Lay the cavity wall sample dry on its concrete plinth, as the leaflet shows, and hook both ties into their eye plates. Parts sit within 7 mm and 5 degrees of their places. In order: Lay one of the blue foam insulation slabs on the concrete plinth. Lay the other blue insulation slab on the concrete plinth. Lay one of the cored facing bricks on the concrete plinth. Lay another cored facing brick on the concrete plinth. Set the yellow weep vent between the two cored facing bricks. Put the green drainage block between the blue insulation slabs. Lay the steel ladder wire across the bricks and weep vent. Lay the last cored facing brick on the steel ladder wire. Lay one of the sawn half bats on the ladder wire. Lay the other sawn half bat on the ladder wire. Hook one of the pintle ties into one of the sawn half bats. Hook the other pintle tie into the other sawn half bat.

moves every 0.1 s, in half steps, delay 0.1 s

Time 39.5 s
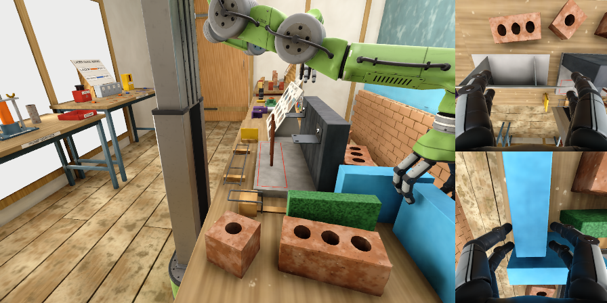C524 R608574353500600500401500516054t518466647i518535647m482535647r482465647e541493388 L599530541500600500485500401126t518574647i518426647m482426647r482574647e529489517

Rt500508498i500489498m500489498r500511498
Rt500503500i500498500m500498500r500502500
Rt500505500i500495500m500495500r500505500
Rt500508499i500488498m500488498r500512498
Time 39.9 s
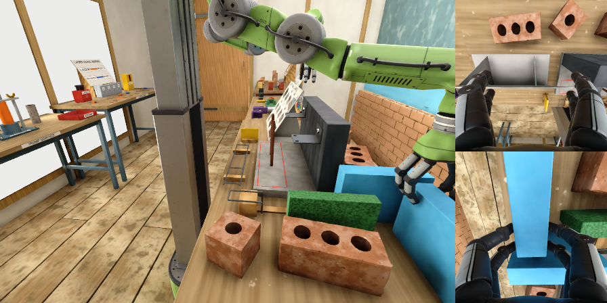C524 R608574353500600500401500516048t518469647i518532647m482532647r482468647e541493388 L599530541500600500485500401126t518574647i518426647m482426647r482574647e529489517

Rt500516495i500475493m500475493r500525493
Rt500520493i500471490m500471490r500528490
R497490500t500516495i500476493m500476493r500524493
R497476500t500513496i500480494m500480494r500520494
R496458502499498499500t500511497i500482495m500482495r500517495
R490442502494494497500i500483496m500483496r500516496
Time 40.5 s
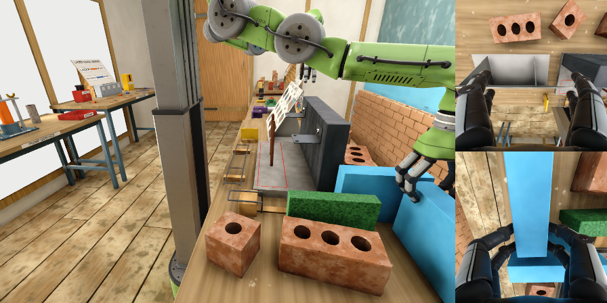C524 R608571353500600500401500516045t518470646i518530646m482530646r482470646e540493389 L599530541500600500485500401126t518574647i518426647m482426647r482574647e529489517

R483424504488490495500t500510497i500484496m500484496r500516496
R478408504481484494500e456488530 Le503502500
R476400508474480493500
R481398512473480494500t500512497i500483495m500482495r500517495
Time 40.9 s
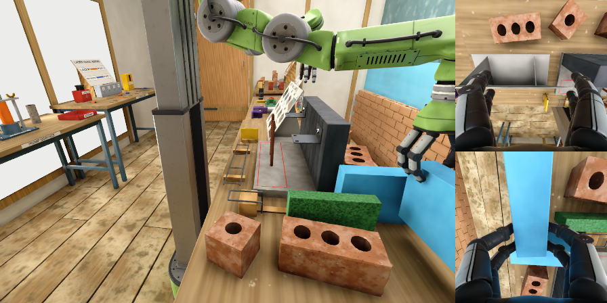C524 R605557353504600492401505509045t518469646i518530646m482530646r482470646e533492393 L599530541500600500485500401126t518574647i518426647m482426647r482574647e529489517

R489406517472482498500i500482495r500518495
R502414521473484503500i500481495m500481495
R514422529476488505500r500519495
R526426537480494507500
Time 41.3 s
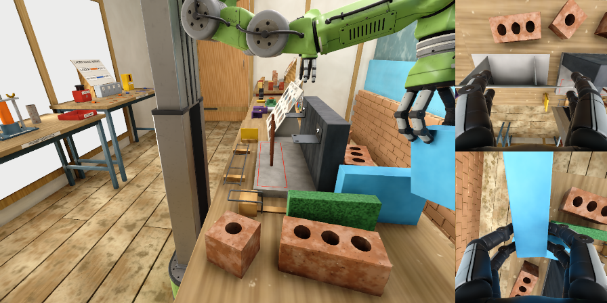C524 R603537356510596473401508494045t518470646i518530646m482530646r482470646e526489400 L598530541500600500485500401126t518574647i518426647m482426647r482574647e529489517

R533436544485500508500
R536448544492506506500
R530462541499510501500
R521476533503512497500
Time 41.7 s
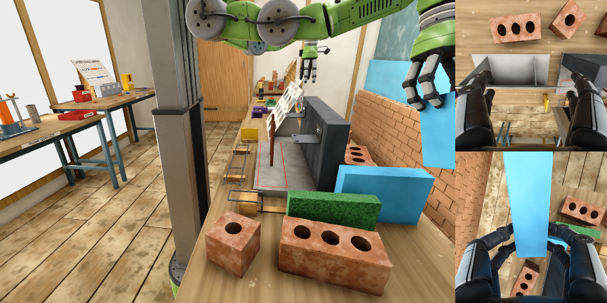C524 R610524364506593463400503493045t518470646i518530646m482530646r482470646e533483404 L599530541500600500485500401126t518574647i518426647m482426647r482574647e529489517

R510486528507514495500
R500490527511516494500
R490494526511516494500
R480500522510514492500
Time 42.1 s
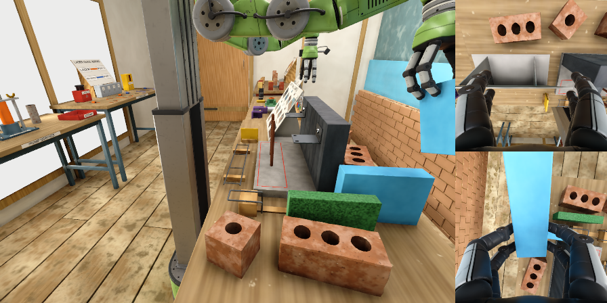C524 R613520371505594467400506503045t518470646i518530646m482530646r482470646e536480405 L599530541500600500485500401126t518574647i518426647m482426647r482574647e529489517

R466504520507512493500
R450508519505512494500
R433510520504510496500
R415512520503506497500e423532513
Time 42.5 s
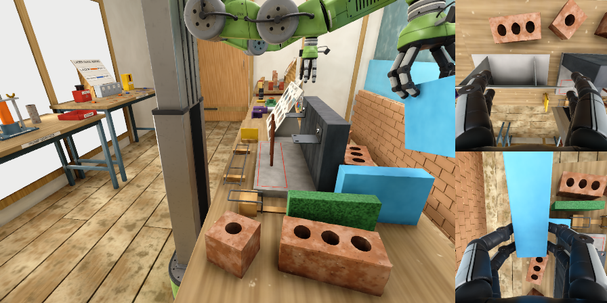C524 R605521376507596471402511514045t518470646i518530646m482530646r482470646e526484407 L599530541500600500485500401126t518574647i518426647m482426647r482574647e529489517

R399514519500504497500e409542517
R389516518496502499500e399538519 Le500494500
R385516517494500500500
R385518517493498502500
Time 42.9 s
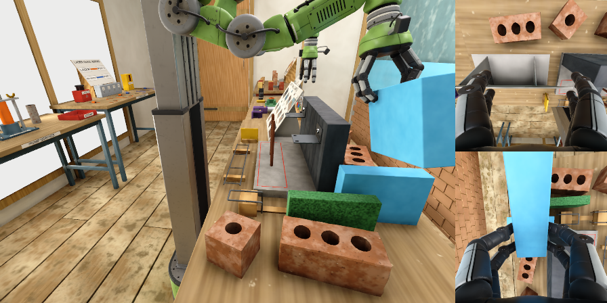C524 R587524380509595471402514516045t518470646i518530646m482530646r482470646e510491410 L599530541500600500485500401126t518574647i518426647m482426647r482574647e529489517

R385520517493498502500
R386520518492498503500
R386520521
R388520522494500503500
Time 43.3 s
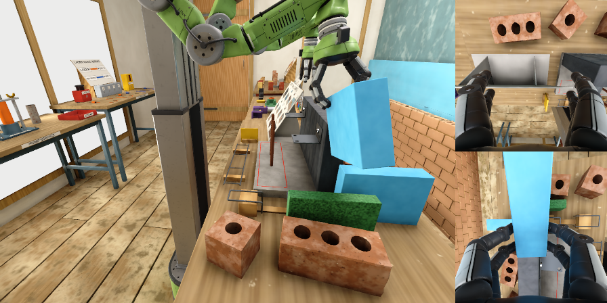C524 R563527384510594466402516514045t518470646i518530646m482530646r482470646e484494414 L599530541500600500485500401126t518574647i518426647m482426647r482574647e529488517

R389520526494500503500
R391522533
R404522537500504503500
R423522540503506503500
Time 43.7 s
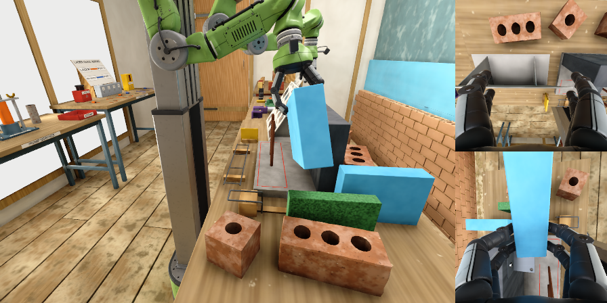C524 R541531389510592463402516513045t518470646i518530646m482530646r482470646e461497412 L599530541500600500485500401126t518574647i518426647m482426647r482574647e529488517

R443520542506508503500
R462518544509510502500
R482516549513514501500
R497516554516516501500
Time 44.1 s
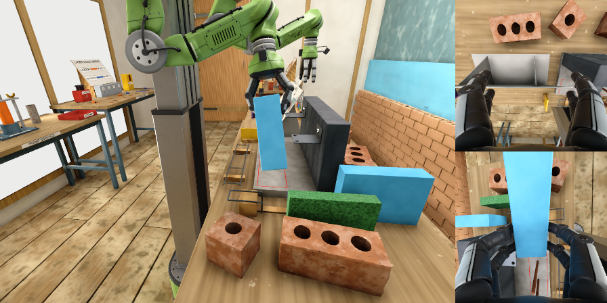C524 R527536400508594467403515520045t518470646i518530646m482530646r482470646e452497399 L598529541500600500485500401126t518574647i518426647m482426647r482574647e529488517

R513518563521518500500
R527518571524522500500
R542520573527526500500
R550522570527526503500
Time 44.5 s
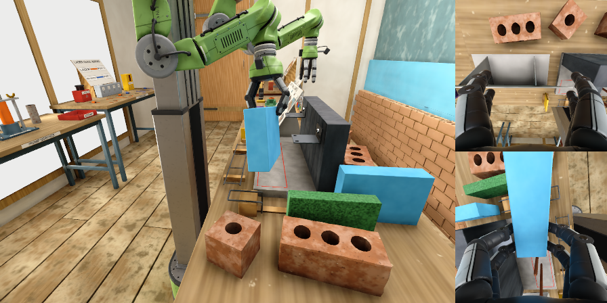C524 R530539412505598479407512534045t518470646i518530646m482530646r482470646e459500398 L598530541500600500485500401126t518574647i518426647m482426647r482574647e529488517

R551524563524522503500
R546526553523518502500e551526525
R536526535517514502500e533516517
R522526520510510501500e517510511
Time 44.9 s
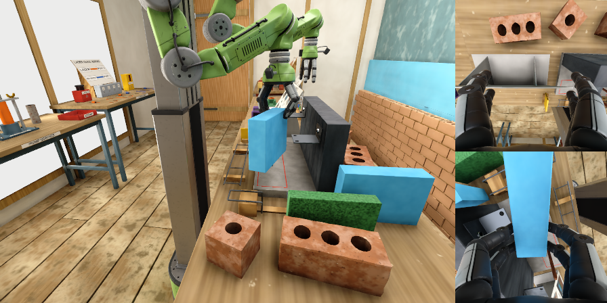C524 R540544426500600495414503550045t518470646i518530646m482530646r482470646e471507404 L599530541500600500485500401126t518574647i518426647m482426647r482574647e529488517

R510520509
R502510504
R499502501501500499500
hold
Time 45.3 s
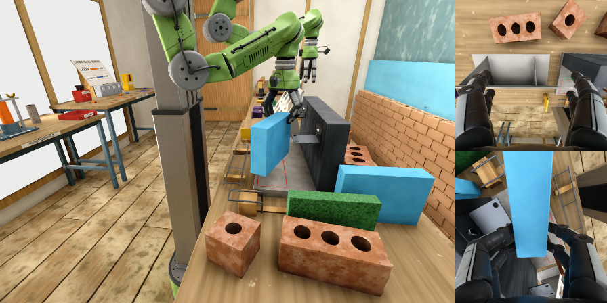C524 R543548429499600499416500554045t518470646i518530646m482530646r482470646e474508405 L599530541500600500485500401126t518574647i518426647m482426647r482574647e529488517

R499498499
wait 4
R499500499
hold
R499500499
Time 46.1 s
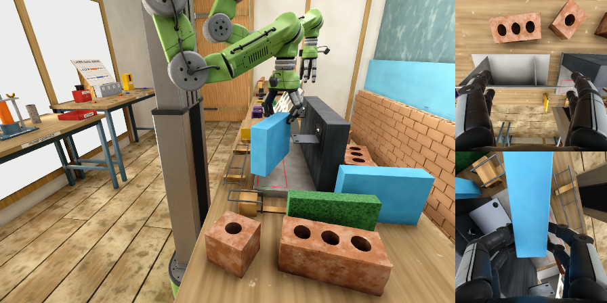C524 R543549429500600500416500554045t518470646i518530646m482530646r482470646e474508405 L599530541500600500485500401126t518574647i518426647m482426647r482574647e529488517

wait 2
R508500512
R518500527499500499500
R527500541e541502505
R533502549499502499500e547502508
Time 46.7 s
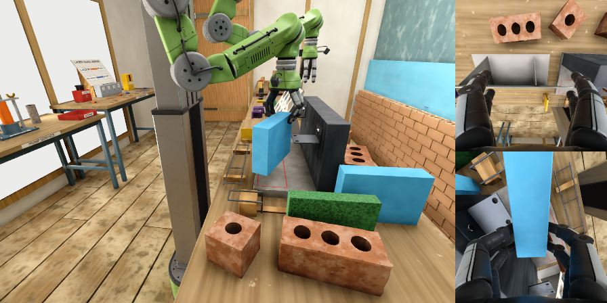C524 R545549431500600499416500554045t518470646i518530646m482530646r482470646e477509406 L598530541500600500485500401126t518574647i518426647m482426647r482574647e529488517

R532506548500502497500e546504512
R527510541
R521518533
R517530526
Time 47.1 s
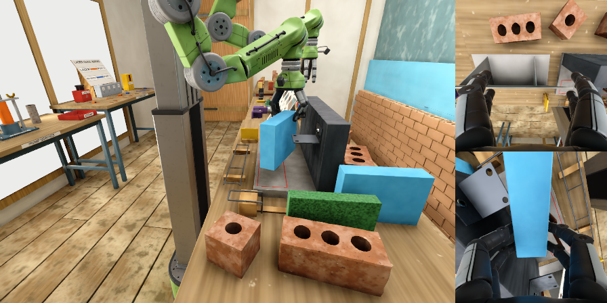C524 R552550441501600498417502555045t518470646i518530646m482530646r482470646e486510408 L599530541500600500485500401126t518574647i518426647m482426647r482574647e529488517

R509540517
R503544508
R499546501
R499546499
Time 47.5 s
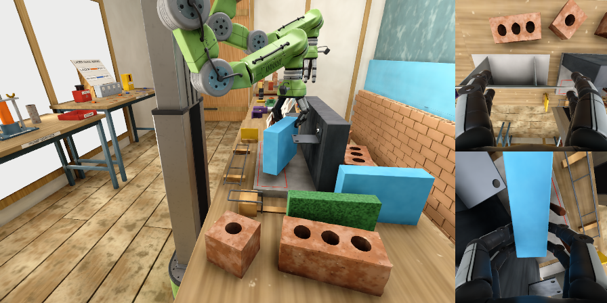C524 R555558445501600498417502555045t518469646i518530646m482530646r482470646e489514409 L599530541500600500485500401126t518574647i518426647m482426647r482574647e529488517

R499536499
R496524499
R497512500
hold
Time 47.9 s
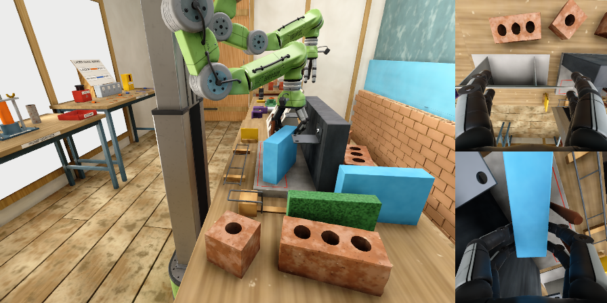C524 R555566445501600499417502555045t518470646i518530646m482530646r482470646e488516409 L599530541500600500485500401126t518574647i518426647m482426647r482574647e529488517

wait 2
Rt500506499i500490498m500490498r500509498
Rt500501500i500499500m500499500r500501500
Rt500499500i500501500m500501500r500499500
Rt500499500i500502500m500502500r500499500
Rt500498500i500502500m500502500r500499500
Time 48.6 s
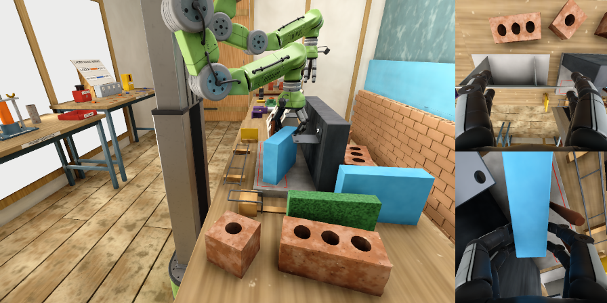C524 R555566445501600499417502555048t518468646i518531646m482531646r482468646e488516409 L599530541500600500485500401126t518574647i518426647m482426647r482574647e529488517

Rt500498500i500503500m500503500r500498500
Rt500493500i500507500m500507500r500493500
Rt500494500
Rt500496500
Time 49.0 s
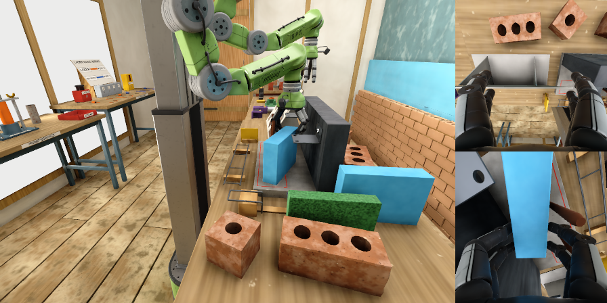C524 R555567445501600499417502555054t518465646i518534646m482535646r482465646e488516409 L599530541500600500485500401126t518574647i518426647m482426647r482574647e529488517

hold
R499492499
R499480499
R499466499
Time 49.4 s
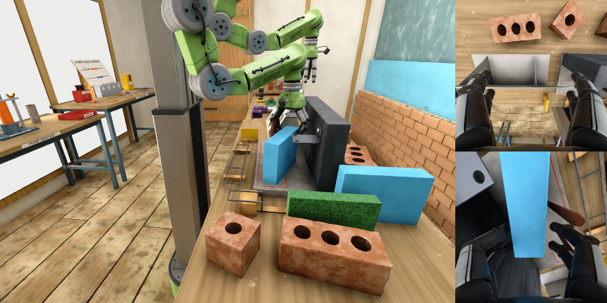C524 R555566445501600499417502555062t518461646i518539646m482539646r482461646e488516409 L599530541500600500485500401126t518574647i518426647m482426647r482574647e529488517

R497454500
R496450499
R497452500
R499464499
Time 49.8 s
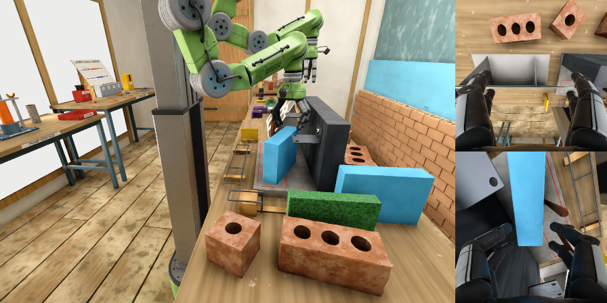C524 R555558445502600499417502555062t518461646i518539646m482539646r482461646e489514409 L599530541500600500485500401126t518574647i518426647m482426647r482574647e529488517

hold
hold
R497500500
hold
